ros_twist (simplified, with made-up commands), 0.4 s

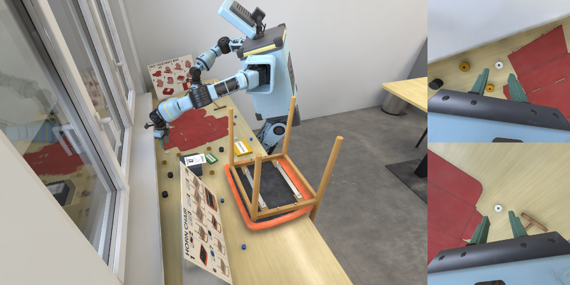R 547 -138 80, 0 0 -100, -1 -100 0, 42. L 545 477 76, 0 0 -100, 0 -100 0, 42. Base. Camera -108 1434 945, 26 -74 -62, -96 -28 -6

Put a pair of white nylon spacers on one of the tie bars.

right_twist: {linear: {x: -0.002, y: 0.001, z: -0.013}, angular: {x: 0.00, y: 0.00, z: 0.00}}
right_gripper: {position: 0.042}
left_twist: {linear: {x: 0.001, y: -0.002, z: -0.017}, angular: {x: 0.00, y: 0.00, z: 0.00}}
left_gripper: {position: 0.042}
cmd_vel: {linear: {x: 0.000, y: 0.000}, angular: {z: 0.000}}
